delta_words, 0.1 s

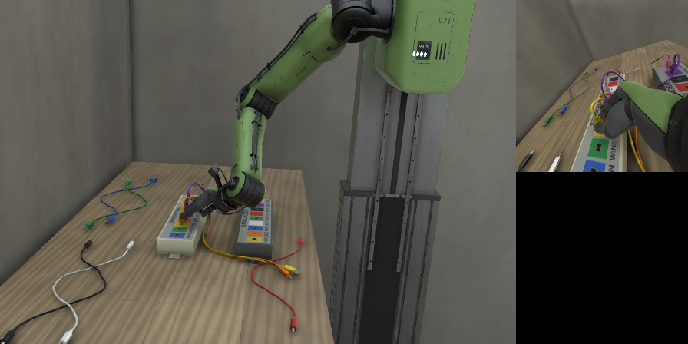R -166 470 1255, -80 60 6, 8 1 100, 2, tips 16 35 124, 16 59 125, 7 45 63, -10 43 55. Base. Camera 543, 1 27 96, 100 -4 0

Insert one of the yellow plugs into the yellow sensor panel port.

R down 3 near 1 tipaway 0 close 2t503528488i506472486m500499500r500500500 B500500500
